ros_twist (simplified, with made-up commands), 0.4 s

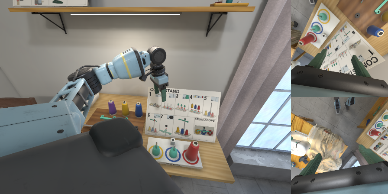R 402 -159 498, 0 0 -100, 0 100 0, 110. L 483 448 282, 11 -10 -99, 30 95 -6, 74. Base. Head 53 34. Camera 98 70 636, 50 66 -56, 80 -61 0

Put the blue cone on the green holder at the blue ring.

right_twist: {linear: {x: 0.000, y: 0.000, z: 0.000}, angular: {x: 0.00, y: 0.00, z: 0.00}}
right_gripper: {position: 0.110}
left_twist: {linear: {x: -0.014, y: 0.229, z: 0.089}, angular: {x: -0.04, y: -0.13, z: -0.24}}
left_gripper: {position: 0.074}
cmd_vel: {linear: {x: 0.000, y: 0.000}, angular: {z: 0.000}}
head: {pan: 0.00, tilt: 0.00}
